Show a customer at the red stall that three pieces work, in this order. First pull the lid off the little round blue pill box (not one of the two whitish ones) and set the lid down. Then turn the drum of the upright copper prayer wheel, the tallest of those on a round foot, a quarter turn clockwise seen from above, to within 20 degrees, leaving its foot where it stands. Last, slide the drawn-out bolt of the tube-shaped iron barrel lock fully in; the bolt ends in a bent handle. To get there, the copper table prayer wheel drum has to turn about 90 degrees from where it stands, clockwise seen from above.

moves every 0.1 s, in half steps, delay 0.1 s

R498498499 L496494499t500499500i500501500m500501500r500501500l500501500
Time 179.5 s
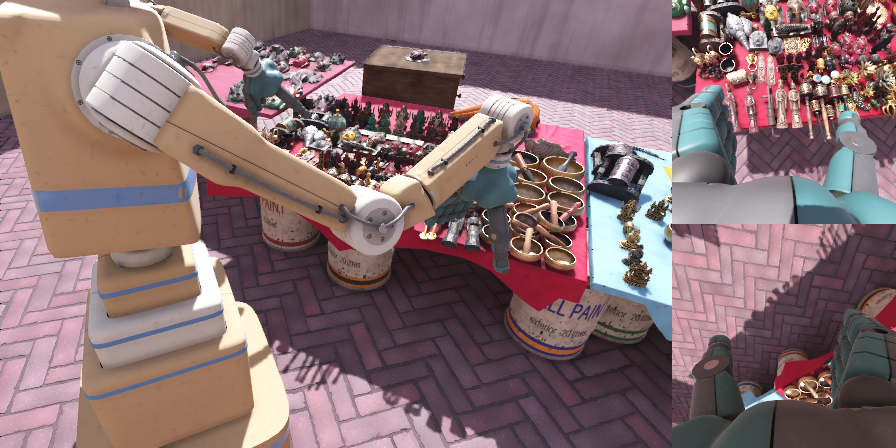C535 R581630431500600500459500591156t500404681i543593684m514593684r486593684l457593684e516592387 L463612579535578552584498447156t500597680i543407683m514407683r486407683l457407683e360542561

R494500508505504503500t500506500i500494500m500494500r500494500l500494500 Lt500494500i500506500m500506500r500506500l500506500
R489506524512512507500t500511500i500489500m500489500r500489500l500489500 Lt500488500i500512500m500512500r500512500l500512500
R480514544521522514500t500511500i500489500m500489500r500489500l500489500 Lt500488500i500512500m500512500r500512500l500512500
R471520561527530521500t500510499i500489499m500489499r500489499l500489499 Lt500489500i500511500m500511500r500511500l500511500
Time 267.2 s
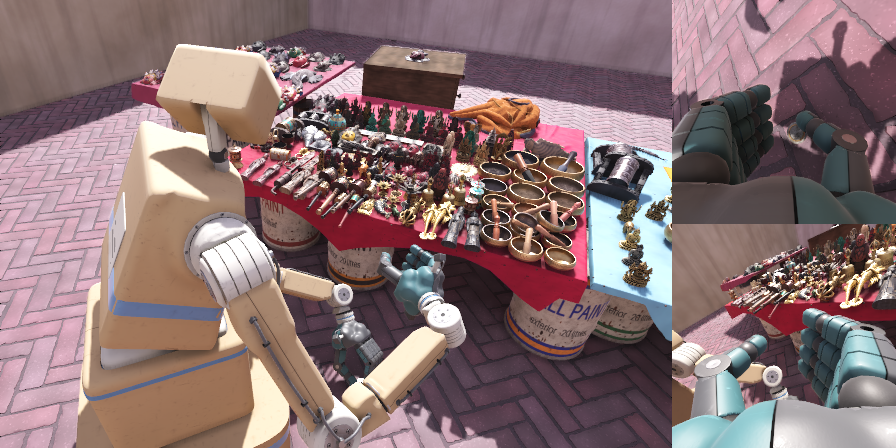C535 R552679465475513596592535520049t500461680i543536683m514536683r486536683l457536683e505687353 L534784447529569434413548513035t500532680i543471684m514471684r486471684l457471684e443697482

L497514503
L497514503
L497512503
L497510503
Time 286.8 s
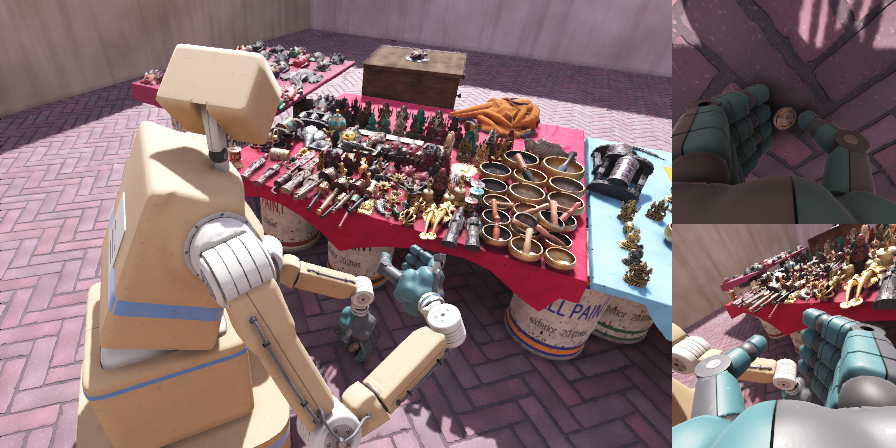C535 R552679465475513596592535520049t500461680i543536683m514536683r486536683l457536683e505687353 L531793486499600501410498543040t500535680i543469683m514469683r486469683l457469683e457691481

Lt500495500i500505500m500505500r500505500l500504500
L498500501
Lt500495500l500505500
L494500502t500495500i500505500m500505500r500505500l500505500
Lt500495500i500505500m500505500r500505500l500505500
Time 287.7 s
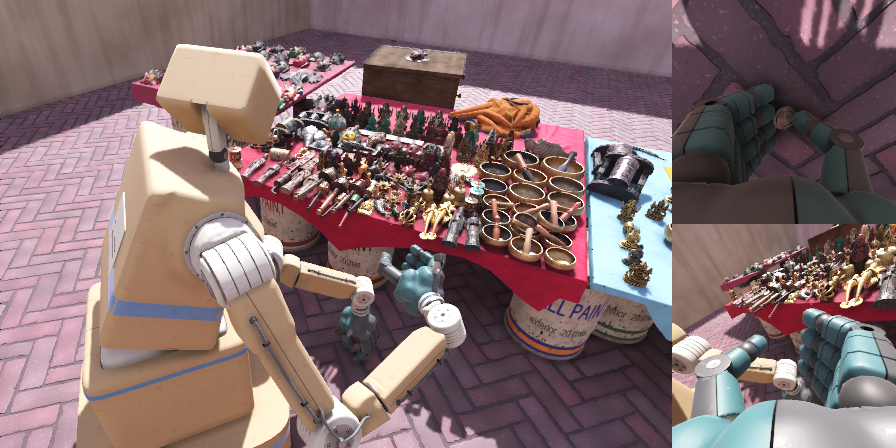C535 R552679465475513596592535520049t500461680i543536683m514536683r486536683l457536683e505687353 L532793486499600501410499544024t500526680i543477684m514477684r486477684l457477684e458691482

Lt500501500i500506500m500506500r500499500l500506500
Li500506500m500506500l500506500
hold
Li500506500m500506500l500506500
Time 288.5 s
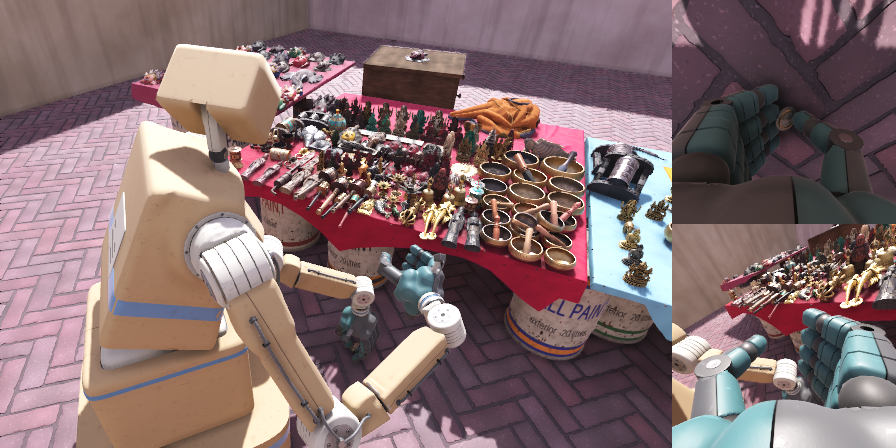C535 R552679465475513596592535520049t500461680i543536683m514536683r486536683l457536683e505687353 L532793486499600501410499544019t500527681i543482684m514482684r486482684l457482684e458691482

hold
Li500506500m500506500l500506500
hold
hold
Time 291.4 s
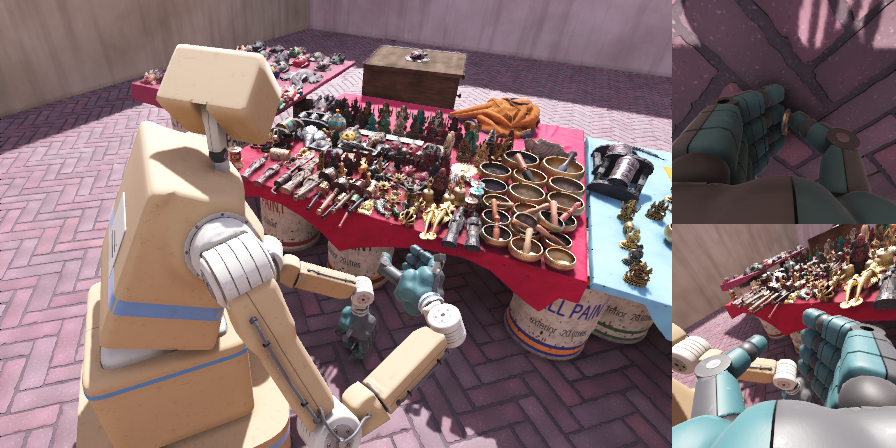C535 R552679465475513596592535520049t500461680i543536683m514536683r486536683l457536683e505687353 L531793486498600501410498543004t500520679i543490683m514490683r486490683l457490683e457691482

L498494501t500498500i500501500m500501500
L498492501t500497500m500502500r500501500l500502500
L496490501t500496499i500502499r500502499
L495488506t500496499m500503499l500503499
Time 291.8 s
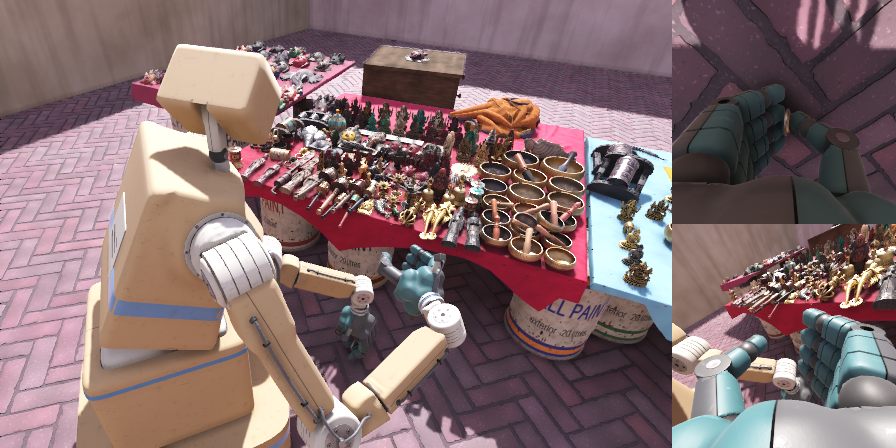C535 R552679465475513596592535520049t500461680i543536683m514536683r486536683l457536683e505687352 L531793487498600501410498543003t500520679i543491683m514491683r486491683l457491683e456691481

L493482512t500495498i500503499m500503499r500503499
L491478517l500503499
L491476517t500495498
L491476517
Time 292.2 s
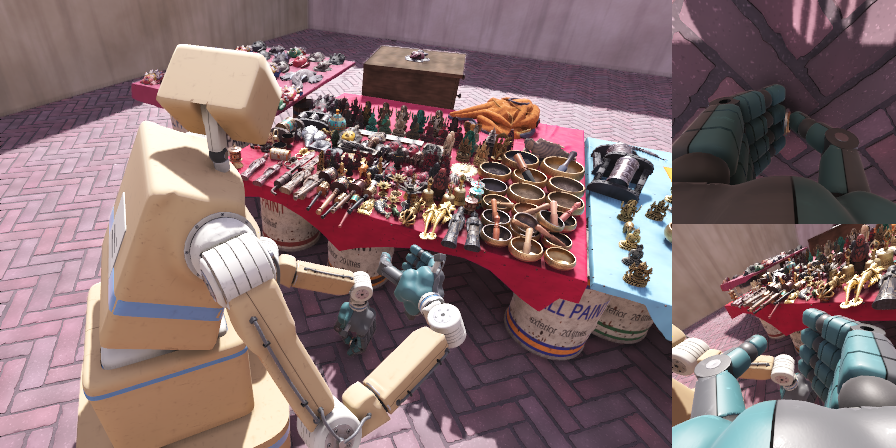C535 R552679465475513596592535520049t500461680i543536683m514536683r486536683l457536683e505687353 L529789489498600501410498543002t500519679i543492683m514492683r486492683l457492683e453693482

L490478516
L493482511
hold
hold
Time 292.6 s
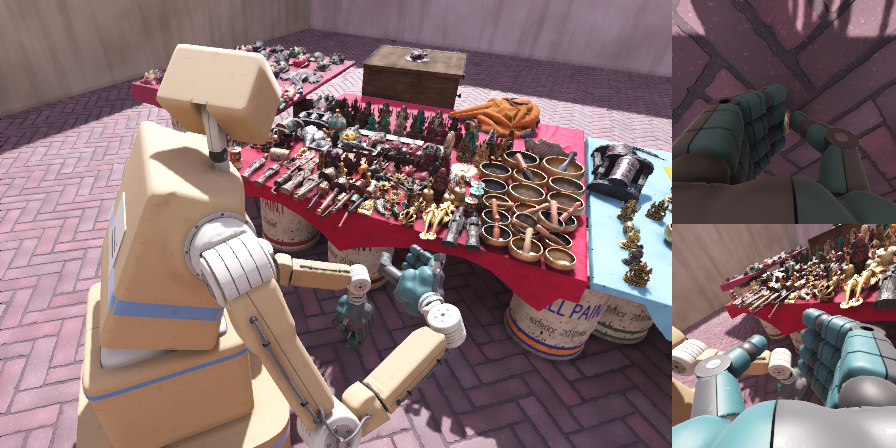C535 R552679465475513596592535520049t500461680i543536683m514536683r486536683l457536683e505687353 L528786492498600501410498543001t500519679i543492683m514492683r486492683l457492683e450694482

hold
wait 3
L500498500
hold
L500498500
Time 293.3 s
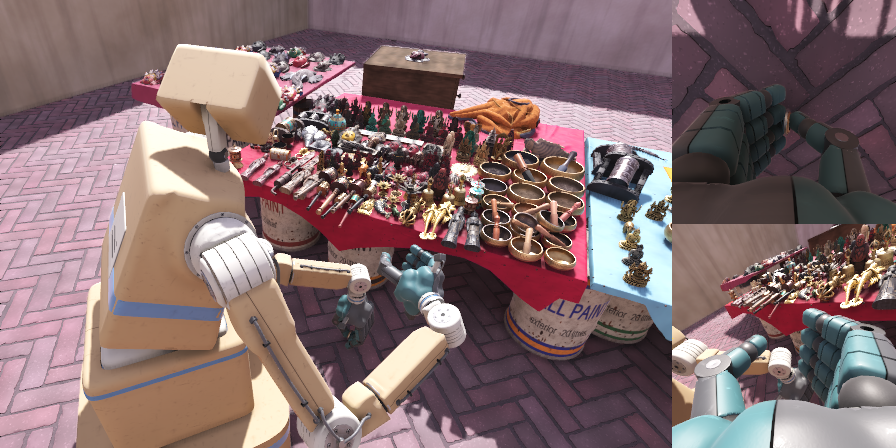C535 R552679465475513596592535520049t500461680i543536683m514536683r486536683l457536683e505687353 L528786492498600501410498543001t500519679i543492683m514492683r486492683l457492683e451694482

hold
hold
L488490516499508490500
L478484530499516482500
L469482541497522478500
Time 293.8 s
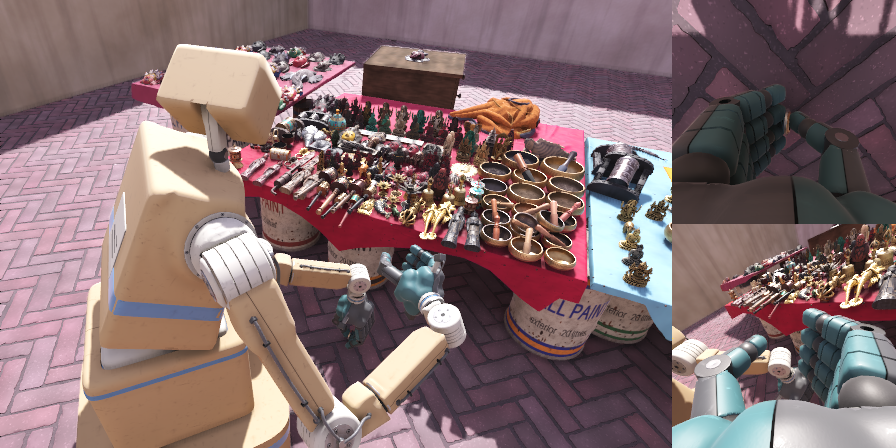C535 R552679465474513596592535520049t500461680i543536683m514536683r486536683l457536683e505687353 L527785494502600500412502547001t500519679i543492683m514492683r486492683l457492683e444697482

L466478546498524473500
L459472550498524473500
L451464546499522475500
L446456535499518482500
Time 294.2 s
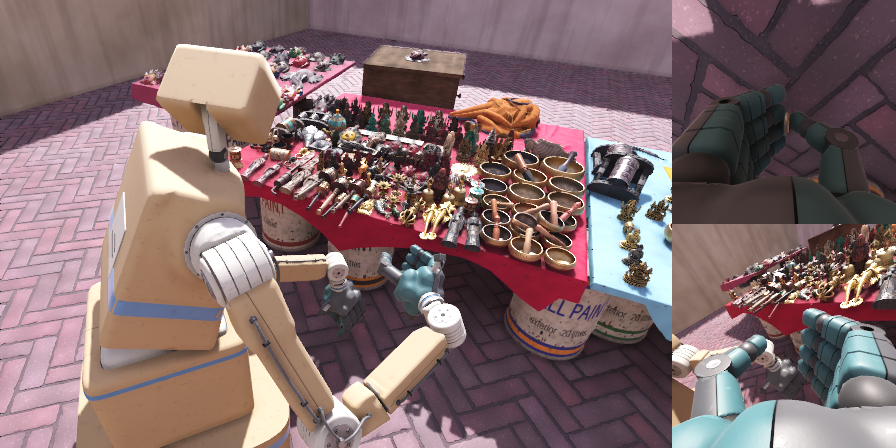C535 R552679465475513596592535520049t500461680i543536683m514536683r486536683l457536683e505687352 L520780504520598497423518561001t500519679i543492683m514492683r486492683l457492683e424701485

L437450528498512488500
L436442522500508492500
L434440516500506494500
L433440514498506494500
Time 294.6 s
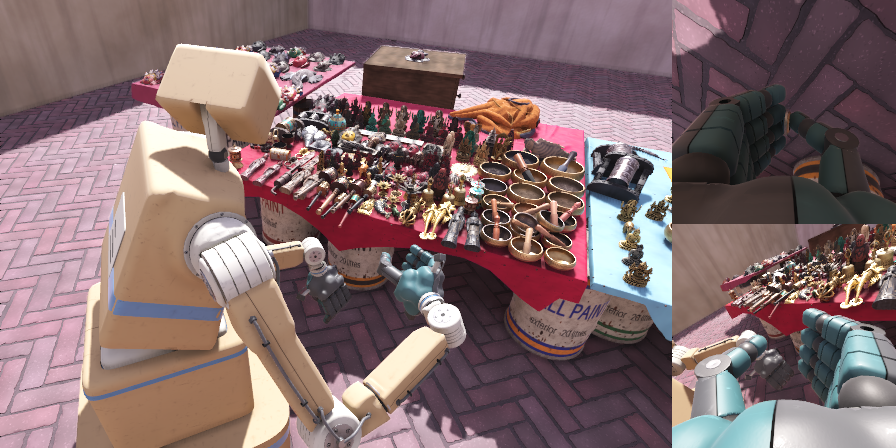C535 R552679465474513596592535520049t500461680i543536683m514536683r486536683l457536683e505687353 L506769509529596494430525567001t500519679i543492683m514492683r486492683l457492683e406701486

L433442512499504496500
L433440512499504496500
L433440514499506496500
L433440514499506496500
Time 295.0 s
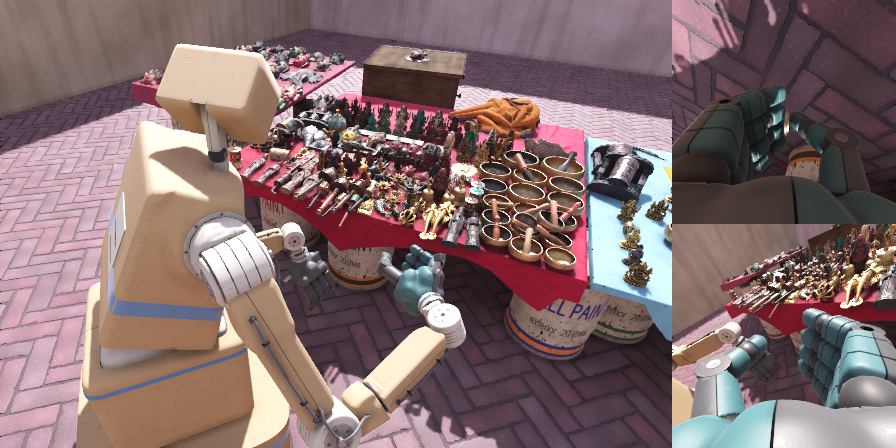C535 R552679465474513596592535520049t500461680i543536683m514536683r486536683l457536683e505687353 L492757511532594493434528569001t500519679i543492683m514492683r486492683l457492683e390698491

L433440514499504496500
L433440514499504496500
L437444513499504496500
L450456509499504496500
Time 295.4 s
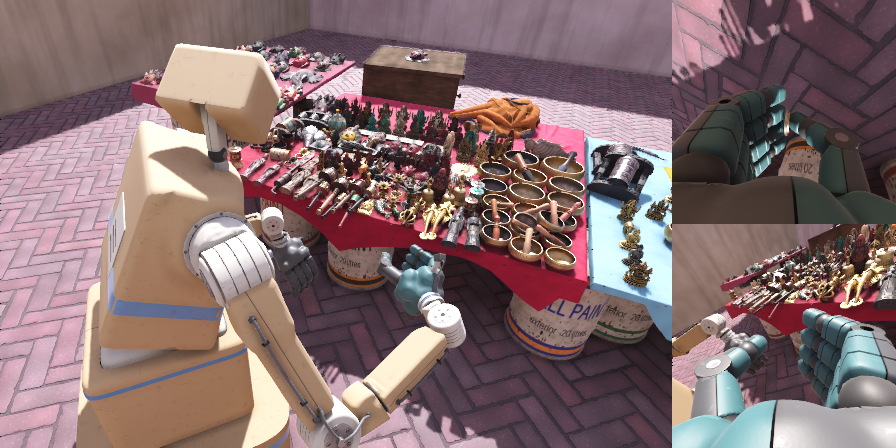C535 R552679465475513596592535520049t500461680i543536683m514536683r486536683l457536683e505687353 L478744514535593491437530572001t500519679i543492683m514492683r486492683l457492683e373690502

L466470504
L482482501499502498500
hold
hold
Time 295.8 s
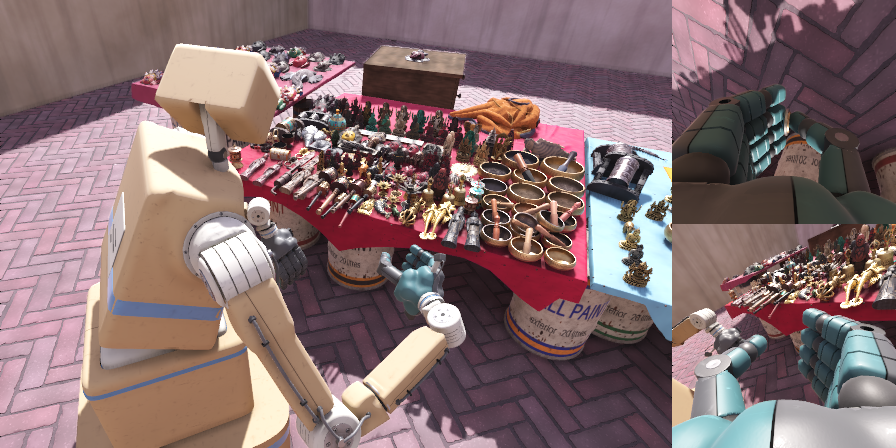C535 R552679465475513596592535520049t500461680i543536683m514536683r486536683l457536683e505687353 L472739515537593490439532573001t500519679i543492683m514492683r486492683l457492683e366685508

hold
R499492498 L500494500
R499482498e502488506 L501484502e506494500
R500468500e499474511 L501470502e507484496
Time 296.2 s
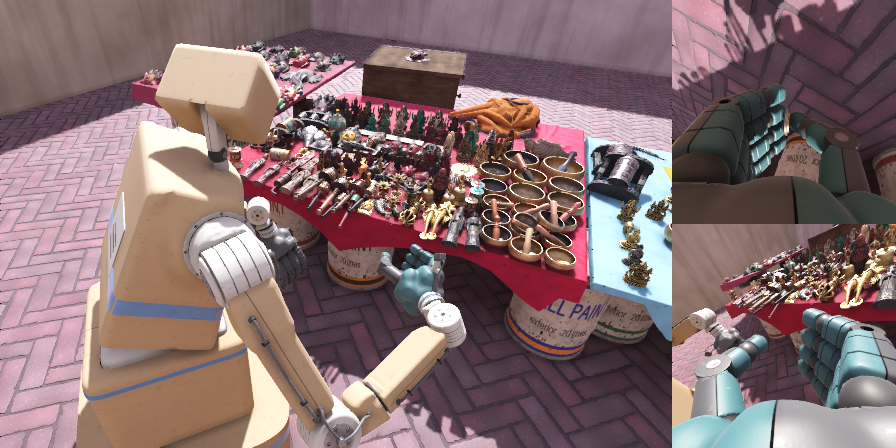C535 R552677465475513596592535520049t500461680i543536683m514536683r486536683l457536683e505686353 L472738515537593490439532572001t500519679i543492683m514492683r486492683l457492683e366684508

R498454501501500498500e496462514 L501458502502500499500e508474491
R498450499e497458511 L500452500e508472493
R498442499e501454510 L500444500500500500500e509468501
R500448500e500454513 L500448500e508468498
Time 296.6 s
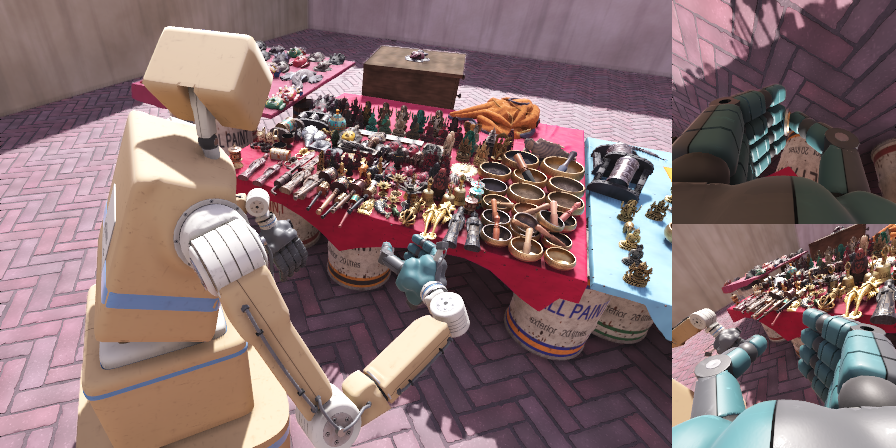C535 R552667465475513596592534520049t500461680i543536683m514536683r486536683l457536683e504677354 L473728516537592491439532573001t500519679i543492683m514492683r486492683l457492683e367678508

R500454500e496456514 L500454500e508470491
R499458498e495458512 L500458500500500500500e509470489
R498456499e495456512 L500456500e508470491
R498456499e495456512 L500454500e508468491
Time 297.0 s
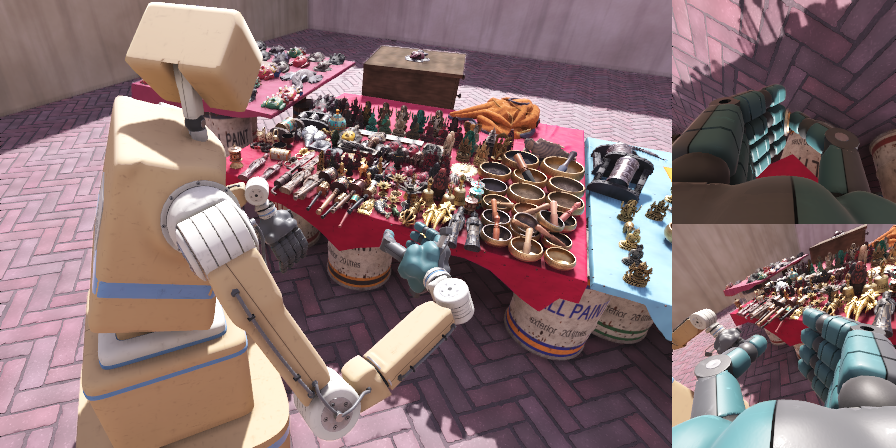C535 R552657465475513596592534520049t500461680i543536683m514536683r486536683l457536683e503668356 L473718516537592491439532573001t500519679i543492683m514492683r486492683l457492683e368670506

R499454498e498454513 L498454501e508468491
R499454498e497454511 L498456499e507468489
R500458500e498456513 L498458499e509468489
R500460500e496456514 L500458500e510468491
